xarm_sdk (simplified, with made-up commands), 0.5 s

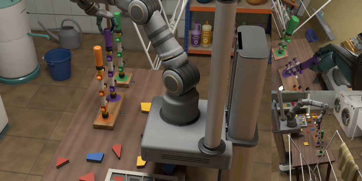R 391 -274 371, 1 -1 -100, -91 -42 0, 24, tips 12 20 105, 20 57 106, 4 57 105. Base. Camera -20 1079 1069, 18 -79 -58, -98 -19 -4
arm.set_servo_cartesian([390.7, -273.9, 371.0, -179.7, -0.5, -65.1])
arm.set_gripper_position(257)
arm.move_thumb(11.9, 20.0, 104.8)
arm.move_index(19.9, 57.4, 105.7)
arm.move_middle(4.0, 56.6, 105.3)
base.move(0.0, 0.0, 0.0)

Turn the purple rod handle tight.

arm.set_servo_cartesian([390.9, -275.0, 371.4, -180.0, -0.2, -17.1])
arm.set_gripper_position(370)
arm.move_thumb(13.0, 14.5, 104.8)
arm.move_index(20.0, 61.9, 105.8)
arm.move_middle(5.1, 61.8, 105.4)
base.move(0.0, -0.2, 0.0)
